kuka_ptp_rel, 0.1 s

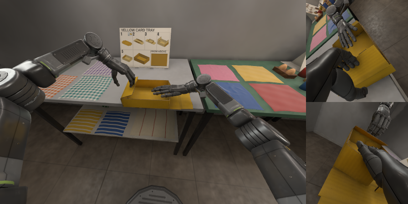R joints 77 19 -58 52 121 -74 -68, 595 -19 834, -14 46 -87, 5 89 46, 28, tips 56 104 74, 26 141 101, 4 153 102, -18 145 97, -40 123 85. L joints 110 37 -95 56 131 -83 -70, 606 221 938, 0 0 -100, -2 100 0, 57, tips 15 -11 124, 21 -83 126, 4 -84 126, -13 -84 122, -27 -85 109. Torso joints 183. Base. Head 6 36. Camera 161 10 1267, 70 9 -71, 10 -99 -2

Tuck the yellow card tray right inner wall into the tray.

R: PTP_REL {A1 0.05, A2 0.16, A3 0.06, A4 0.40, A5 -0.04, A6 0.04, A7 0.31}
R: GRIP(29.2)
R: SET_thumb({thumb_x 2.2, thumb_y -1.0, thumb_z 0.0})
L: PTP_REL {A1 0.02, A2 0.06, A3 0.00, A4 0.12, A5 -0.01, A6 0.04, A7 0.05}
L: GRIP(57.6)
L: SET_middle({middle_x 0.0, middle_y 1.4, middle_z 0.1})
